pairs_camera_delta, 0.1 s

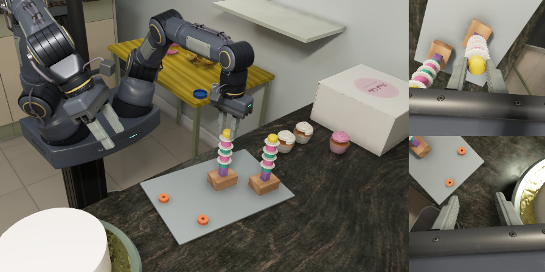R -202 -2 831, 42 78 46, -14 56 -82, 54. L 65 -14 1054, -6 82 58, -79 -39 47, 27. Camera 786, 6 -82 -57

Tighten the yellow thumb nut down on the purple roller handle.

R: position x=+0 y=+0 z=+0 | L: position x=+0 y=+1 z=+2 rotation rx=-2.0 ry=+22.1 rz=+15.4 grip=-6
